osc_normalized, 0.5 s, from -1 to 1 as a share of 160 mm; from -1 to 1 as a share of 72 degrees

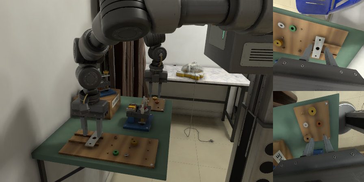R 358 -123 76, 1 0 -100, -100 4 -1, 31. L 574 224 54, 0 0 -100, 99 -10 0, 42. Base. Camera 365 804 435, 9 -93 -35, -99 -10 2

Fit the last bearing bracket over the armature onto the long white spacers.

[-0.071, -0.217, -0.100, 0.001, 0.005, 0.001, 0.43, -0.008, -0.057, -0.125, 0.000, 0.000, 0.000, 0.24, 0.000, 0.000, 0.000]
